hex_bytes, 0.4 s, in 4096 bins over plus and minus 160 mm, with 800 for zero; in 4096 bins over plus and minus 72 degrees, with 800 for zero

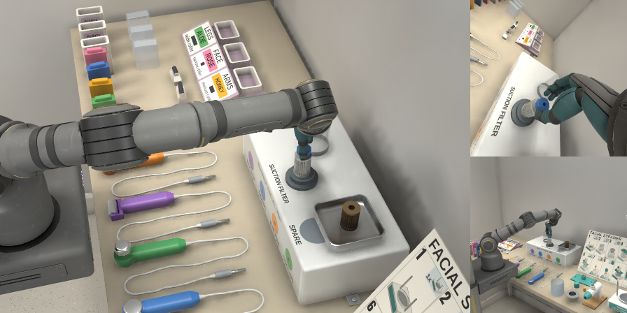R 118 873 926, 0 100 -1, 15 1 99, 34, tips 13 16 105, 18 63 106, 3 63 105. Base. Camera 960, -1 70 72, 100 1 0

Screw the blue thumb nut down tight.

8067FA8087FD80A704917800800800800800800800800800800800800
